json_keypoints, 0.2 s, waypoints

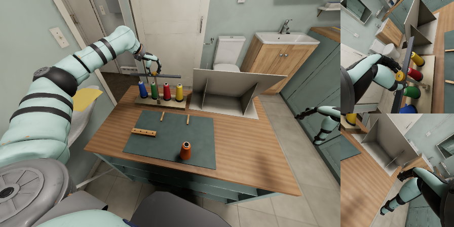R 488 -291 233, 0 0 -100, 99 15 0, 81, tips 13 -10 103, 18 89 104, 3 90 105. L 641 331 252, 0 0 -100, -86 50 0, 34, tips 13 -16 105, 20 -62 106, 5 -63 106. Base. Camera 142 31 558, 61 27 -74, 36 -93 -5
{"right": {"points": [487.4, -291.2, 353.0, 438.0, -299.0, 232.9, 537.4, -283.5, 233.1], "thumb": [12.7, -10.4, 103.3], "index": [17.8, 89.0, 104.3], "middle": [3.4, 89.6, 105.3]}, "left": {"points": [641.5, 330.9, 372.4, 617.8, 344.2, 252.4, 664.6, 317.0, 252.3], "thumb": [12.9, -15.9, 104.6], "index": [20.3, -62.5, 105.5], "middle": [5.4, -63.0, 105.6]}, "base": [0.0, 0.0, 0.000]}

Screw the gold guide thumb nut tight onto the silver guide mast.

{"right": {"points": [488.0, -292.3, 352.6, 438.4, -299.6, 232.6, 537.9, -284.3, 232.7], "thumb": [12.6, -10.3, 103.3]}, "left": {"points": [616.4, 327.1, 420.3, 583.9, 345.0, 300.2, 648.5, 307.9, 300.3], "thumb": [12.8, -5.7, 104.6], "index": [20.3, -73.0, 105.5], "middle": [5.4, -73.3, 105.6]}, "base": [1.0, 0.3, 0.000]}
